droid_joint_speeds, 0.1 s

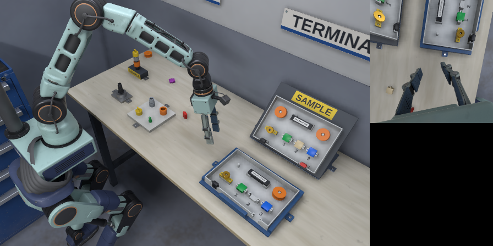R joints 26 29 -23 96 7 45 17, 414 -410 94, 7 -22 -97, -92 -39 3, 60. Torso joints 254. Base. Camera -213 -900 905, 51 51 -69, 70 -71 -1

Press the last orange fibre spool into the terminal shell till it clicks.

[-0.30, -0.16, 0.14, 0.20, -0.08, 0.05, 0.02, 0.56, 0.000, 0.000, 0.000, 0.00]
